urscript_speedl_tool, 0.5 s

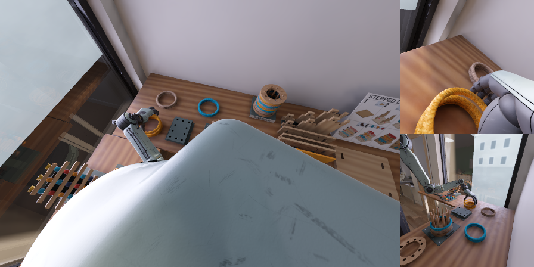R -337 798 465, 0 100 2, 21 -2 98, 115, tips 20 -31 137, 28 135 143, 5 136 144, -16 130 143. Base. Head -57 64. Camera 1672, 0 90 44, 100 0 0

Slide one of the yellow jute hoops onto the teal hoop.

speedl(in_tool([-0.183, 0.003, -0.083, -0.01, -0.03, 0.01]), a=5)
rq_move(0)
set_thumb([0.000, 0.000, 0.000])
set_index([-0.002, -0.004, 0.000])
set_middle([0.000, 0.000, 0.000])
set_ring([0.000, -0.003, 0.001])
set_base([0.000, 0.000, 0.000])
set_head([0.00, 0.00])
